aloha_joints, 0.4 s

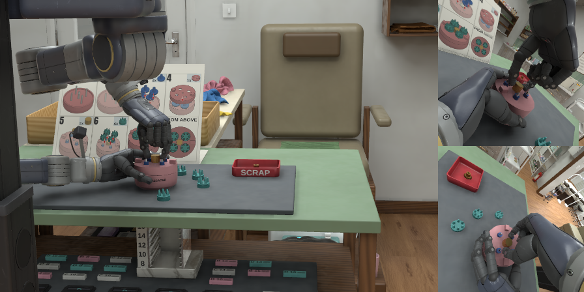R joints -46 79 89 53 -117 -94 103, 538 -152 93, -1 0 -100, -35 -94 0, 14, tips 15 26 124, 15 68 126, 6 43 73, -10 40 65, -22 39 58. L joints 4 27 -43 59 118 -28 -31, 535 -153 54, -11 -96 -25, -97 16 -20, 96, tips 15 10 123, 23 -106 124, 4 -102 126, -12 -101 123, -28 -97 106. Torso joints 619. Base. Camera -1136 -505 485, 97 12 -22, 12 -99 -1
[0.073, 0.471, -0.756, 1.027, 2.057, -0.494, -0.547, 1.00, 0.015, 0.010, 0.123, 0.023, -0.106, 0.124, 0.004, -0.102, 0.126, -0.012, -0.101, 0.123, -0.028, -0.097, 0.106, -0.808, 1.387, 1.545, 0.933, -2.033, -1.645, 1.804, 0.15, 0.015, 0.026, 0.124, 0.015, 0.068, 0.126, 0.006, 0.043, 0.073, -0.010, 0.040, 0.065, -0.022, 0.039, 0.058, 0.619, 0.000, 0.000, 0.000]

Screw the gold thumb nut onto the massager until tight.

[0.080, 0.473, -0.771, 1.027, 2.043, -0.487, -0.517, 0.88, 0.014, -0.001, 0.125, 0.018, -0.099, 0.126, 0.005, -0.090, 0.127, -0.011, -0.097, 0.124, -0.028, -0.099, 0.105, -0.875, 1.393, 1.557, 1.034, -2.057, -1.541, 1.631, 0.15, 0.015, 0.026, 0.124, 0.015, 0.068, 0.126, 0.006, 0.043, 0.073, -0.010, 0.040, 0.066, -0.022, 0.039, 0.059, 0.617, 0.000, 0.000, 0.000]
